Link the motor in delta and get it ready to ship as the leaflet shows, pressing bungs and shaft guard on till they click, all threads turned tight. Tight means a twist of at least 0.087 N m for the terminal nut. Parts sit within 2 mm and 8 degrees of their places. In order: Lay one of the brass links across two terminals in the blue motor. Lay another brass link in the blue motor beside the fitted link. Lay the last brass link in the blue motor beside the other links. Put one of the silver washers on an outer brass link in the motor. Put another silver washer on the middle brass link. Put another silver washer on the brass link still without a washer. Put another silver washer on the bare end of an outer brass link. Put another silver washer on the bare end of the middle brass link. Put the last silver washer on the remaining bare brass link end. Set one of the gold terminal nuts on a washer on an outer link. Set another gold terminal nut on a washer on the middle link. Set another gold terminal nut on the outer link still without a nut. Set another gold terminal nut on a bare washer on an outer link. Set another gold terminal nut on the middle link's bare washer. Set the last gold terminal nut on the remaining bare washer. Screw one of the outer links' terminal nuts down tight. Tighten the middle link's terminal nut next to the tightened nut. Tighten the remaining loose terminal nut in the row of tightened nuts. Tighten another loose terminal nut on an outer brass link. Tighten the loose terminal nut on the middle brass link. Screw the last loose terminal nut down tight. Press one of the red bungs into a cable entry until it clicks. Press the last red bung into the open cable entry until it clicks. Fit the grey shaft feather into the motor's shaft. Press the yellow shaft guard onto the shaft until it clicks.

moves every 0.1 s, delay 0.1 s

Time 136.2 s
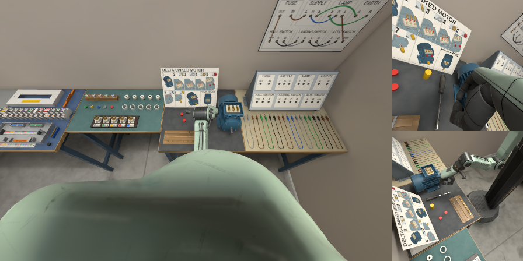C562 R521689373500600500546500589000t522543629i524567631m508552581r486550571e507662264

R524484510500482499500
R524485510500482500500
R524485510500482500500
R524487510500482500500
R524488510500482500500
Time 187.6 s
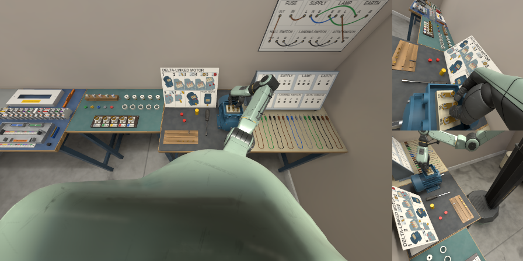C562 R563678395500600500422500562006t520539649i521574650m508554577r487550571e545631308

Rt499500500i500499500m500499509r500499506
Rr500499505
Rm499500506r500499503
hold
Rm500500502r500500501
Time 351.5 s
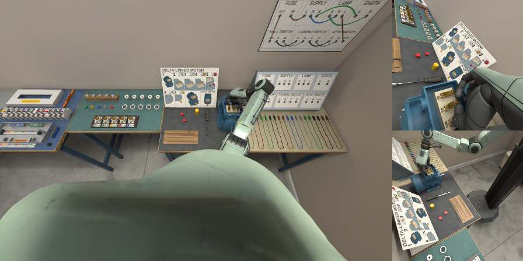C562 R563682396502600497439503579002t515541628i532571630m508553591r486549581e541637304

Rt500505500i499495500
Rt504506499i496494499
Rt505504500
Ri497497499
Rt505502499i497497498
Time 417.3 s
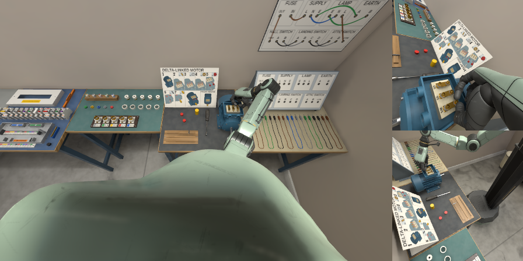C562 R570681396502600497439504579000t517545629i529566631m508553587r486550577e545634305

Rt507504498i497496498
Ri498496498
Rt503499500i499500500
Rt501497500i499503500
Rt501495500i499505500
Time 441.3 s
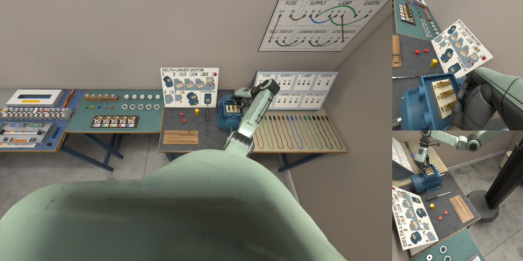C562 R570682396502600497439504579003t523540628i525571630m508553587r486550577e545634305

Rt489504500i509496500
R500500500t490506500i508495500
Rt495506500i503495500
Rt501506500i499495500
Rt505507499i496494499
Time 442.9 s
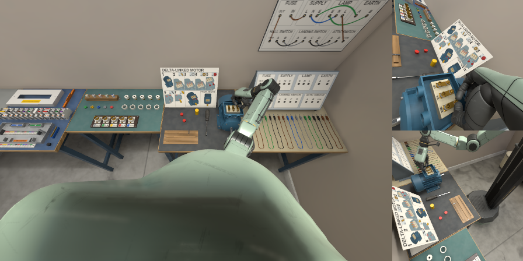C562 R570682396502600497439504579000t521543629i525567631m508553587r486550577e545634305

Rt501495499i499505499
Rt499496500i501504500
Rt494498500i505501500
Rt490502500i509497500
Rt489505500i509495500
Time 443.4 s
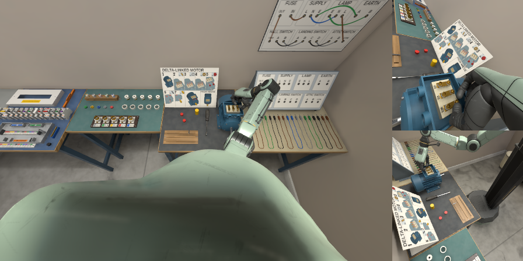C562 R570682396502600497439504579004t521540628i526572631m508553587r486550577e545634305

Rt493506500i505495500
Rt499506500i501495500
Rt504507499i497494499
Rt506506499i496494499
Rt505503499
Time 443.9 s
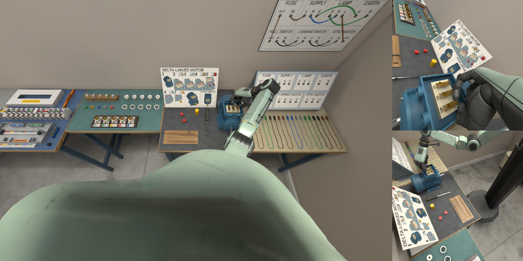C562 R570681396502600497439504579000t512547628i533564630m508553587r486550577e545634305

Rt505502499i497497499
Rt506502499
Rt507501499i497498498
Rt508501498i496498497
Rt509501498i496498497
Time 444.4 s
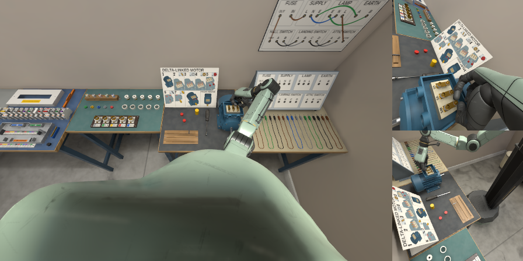C562 R571681396502600497439504579000t514548628i531565632m508553587r486550577e545634305

Rt509501498i496497497
Rt509501499
hold
Rt507496501i499503500
Rt506493501i499506500
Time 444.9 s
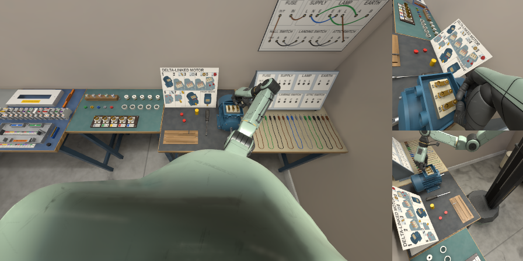C562 R571682396503600497439504579000t517547627i525566630m508553587r486550577e545633305

Rt506492501
Rt500495501i503503501
Rt492500500i507499500
Rt489504500i510496500
Rt491506500i508495500
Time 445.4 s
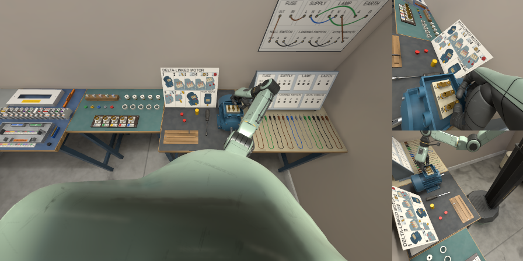C562 R571681396503600497439504579003t519540628i528571631m508553587r486550577e545634305

Rt497506500i503495500
Rt502506499i498495499
Rt506506499i496494499
Rt506504499
Ri497497499
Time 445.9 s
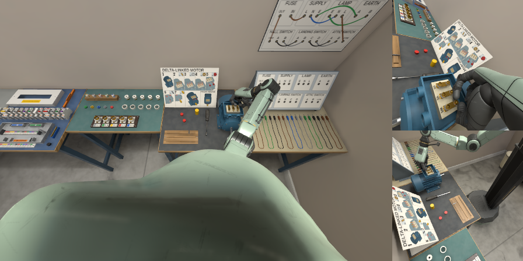C562 R571681396502600497439504579000t512548628i533564630m508553587r486550577e545634305

hold
Rt506502499i497498498
Rt507501499i496498498
Rt509501499
Ri496497497
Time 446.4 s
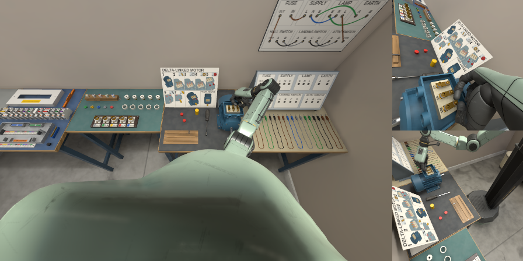C562 R571681396503600497439504579000t514548628i530566632m508553587r486550577e545634305

Rt509501499i497497498
Rt509501498
Rt507496500i498502500
Rt507493500i499505500
Rt506492501i499506500
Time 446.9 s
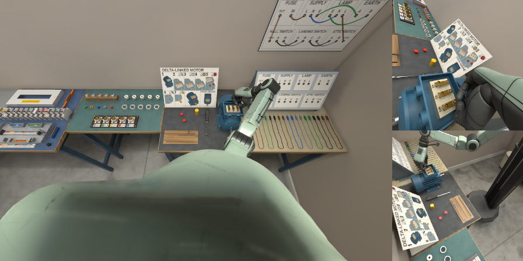C562 R571682396503600497439504579000t517547627i525566630m508553587r486550577e545633305

Rt503494501i502504500
Rt494499500i506501500
Rt490503500i510497500
Rt489506500i508495500
Rt494506500i504495500
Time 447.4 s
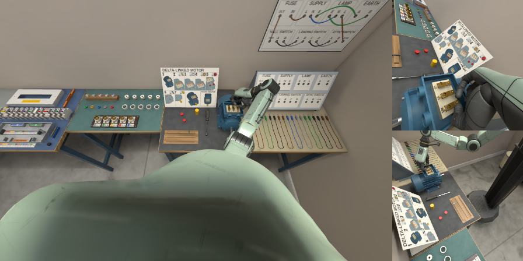C562 R570682396503600497439504579003t517540628i531571631m508553587r486550577e545634305

Rt500506500i500495500
Rt505506499i497494499
Rt505506499i496494499
Rt505503499i497497499
hold
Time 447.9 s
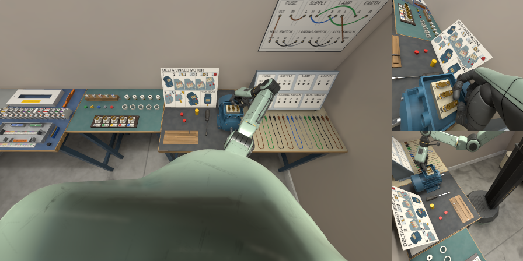C562 R571681396502600497439504579000t513548628i533563631m508553587r486550577e545634305

Rt506501499i497497498
Rt507501499i497498498
Rt508501499i496498498
Rt509501499i496497498
Rt509501499i496497498
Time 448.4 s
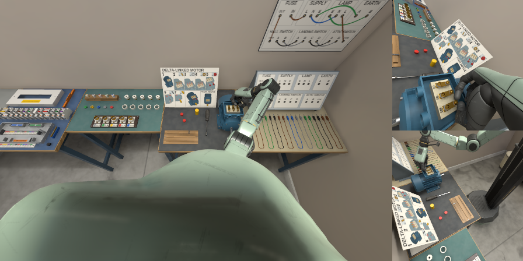C562 R571682396503600497439504579000t514548628i529566631m508553587r486550577e545634305

Rt509501499
Ri499497498
Rt507499499i500499498
Rt506495500i499503499
Rt506491501i499506500
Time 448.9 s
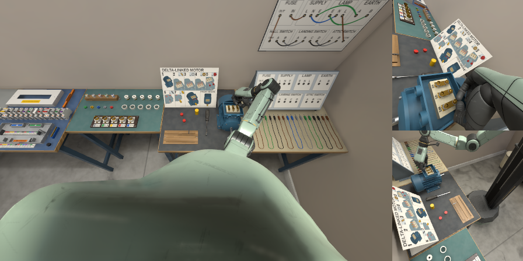C562 R571682396503600497439504579000t517547627i525566630m508553587r486550577e545633305

hold
Ri500504501
Rt500499500
Rt499500500i501501500
Rt501500500i499500500
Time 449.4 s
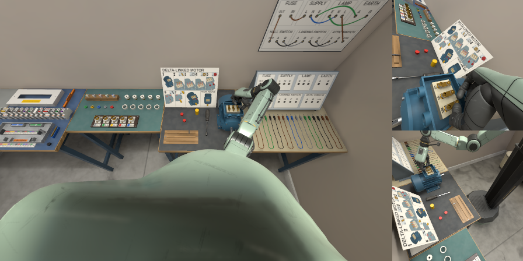C562 R570682396503600497439504579005t523539628i525572631m508553587r486550577e545634305

Rt500500501i499501500m500500501r500500501
Rm500499503r500499503
Rt499501500i500501500m500500502
Rt499503500i500496500m500500501
Rt500505500i501495500
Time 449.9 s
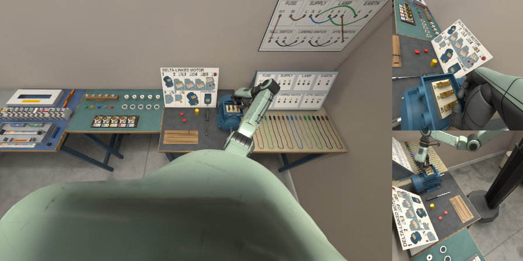C562 R571682396502600497439504579005t522539629i524573631m508553589r486549580e545634305

Rt500505500i501495500
Rt500504500i501495500
Rt500499500i500495500
Rt500499499i500499499
Rt501502498i501497497m500500498r500500498
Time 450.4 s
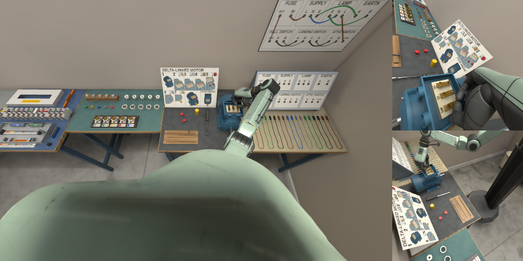C562 R570681396502600497439504579000t522543629i524567632m508553589r486549580e545634305

Rm500500496r500500496
Rt500504498i500496498
Rt500504499m500500496r500500496
Rm500500496r500500497
Ri501496498m500500496r500500497
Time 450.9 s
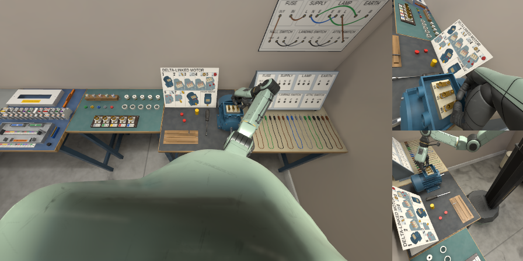C562 R570682396503600497439504579000t522543628i525567631m508553584r486549575e545634305

Rm500500496r500501497
Rm500500496r500501497
hold
Rr500501498
hold
hold
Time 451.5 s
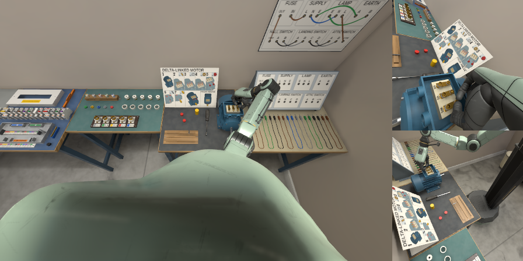C562 R570682396503600497439504579000t522543629i525567631m508553578r486550570e545634305

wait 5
Rt500502499i500499499m500500501r500500501
Rt500496500i501504500m500500503r500499502
Rt498495500i501505500m500500504r500499503
Rt495496500i504503500r500499503
Rt492501500i508499500m500500503r500500503
Rt490505500i509495500
Rt493506500i506495500m500500502r500500502
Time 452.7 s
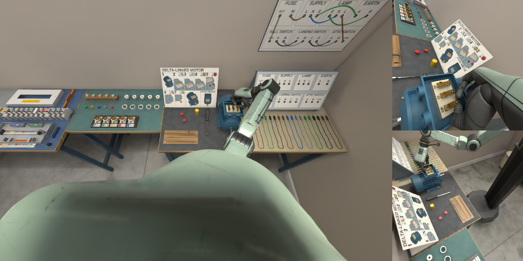C562 R570682396502600497439504579003t517540628i529571631m508553583r486549574e545634305

Rt498506500i501495500m500500502
Rt503506499i497495499r500500502
Rt506506499i496494499
Rm500500501
Rt505502499i498497499
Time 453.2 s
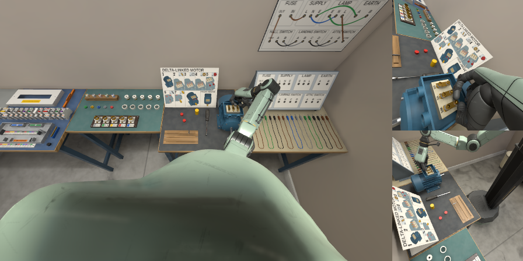C562 R570681396502600497439504579000t513548628i533564630m508553585r486549576e545634305

Ri497497498
Rt506501499i496498498
Rt507501499i496498498r500500501
Rt509501499i496497498m500500501
Rt509501499i496497498
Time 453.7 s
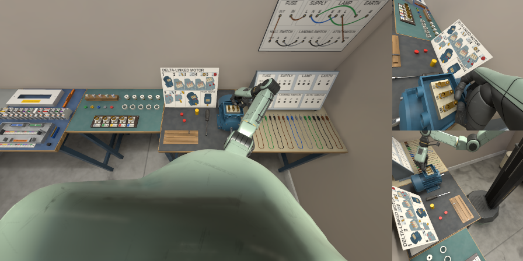C562 R571681396503600497439504579000t514547628i529566632m508553586r486549577e545634305

Rt509501499
Rt509502499
Rt507496501i499502500
Rt506493501i499506500
Rt506492501
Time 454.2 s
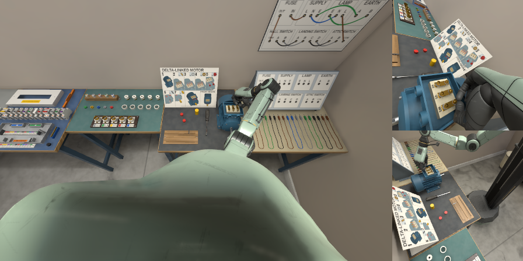C562 R571682396503600497439504579000t517546628i525566631m508553587r486550577e545633305

Rt500495500i502504500
Rt493499500i507500500
Rt489504500i510497500
Rt490506500i508495500
Rt496506500i504495500
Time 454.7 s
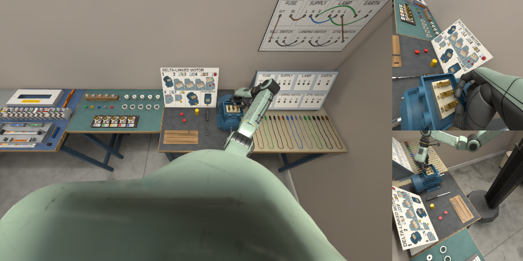C562 R570682396503600497439504579001t513541629i533569631m508553587r486549577e545634305

Rt501506499i499494499
Rt505506499i496494499
Rt506505499
Rt505503499
Ri498497498
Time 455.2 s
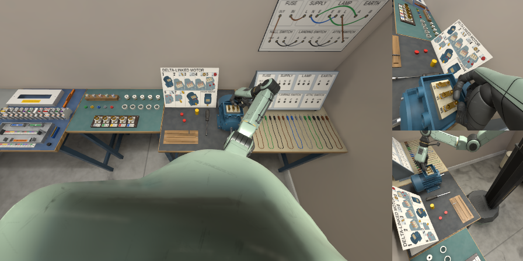C562 R571681396502600497439504579000t513548629i532564631m508553587r486549577e545634305

R500501499t506501499i497497498
Rt507501499i496498498
Rt508500499
Rt509501498i496497497
Rt509501499
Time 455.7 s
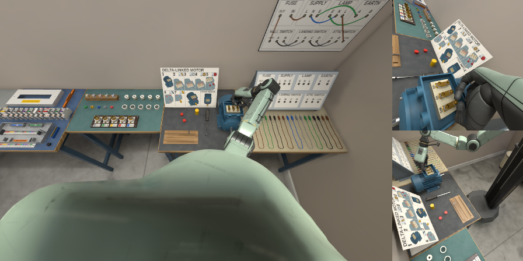C562 R571682396503600497439504579000t515547628i528566631m508553587r486549577e545634305

Rt509501499i498497498
hold
Rt507499499i499500499
Rt506494500i499504500
Rt506492501i499507501
hold
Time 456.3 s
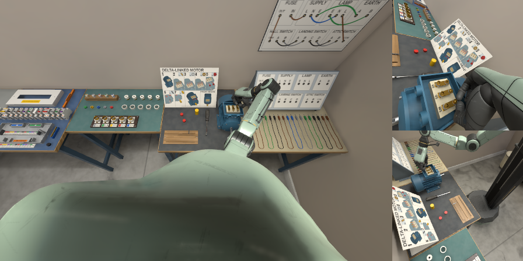C562 R571682396503600497439504579000t517546627i525567630m508553587r486550577e545633305

hold
Rt500499500i501501500
Rt499499500
Rt500501500i499500500
Rt500501500i499501499m500500502r500499501
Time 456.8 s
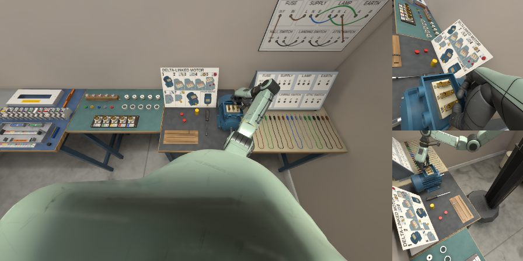C562 R570682396502600497439504579005t522539628i525573631m508553587r486550577e545634305

Rm500500503r500499502
Ri500500499
R500499500500502500500
R500498500499505500500i500499500
R500498500498510499500
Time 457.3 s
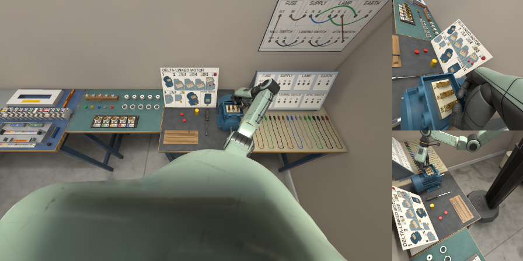C562 R570682396502600497440504580004t522539628i524573630m508553590r486548579e545634305

R500498500497515499500
R500499500497517499500
R500500500497517499500
R500500500497517498500
R500500500497517498500
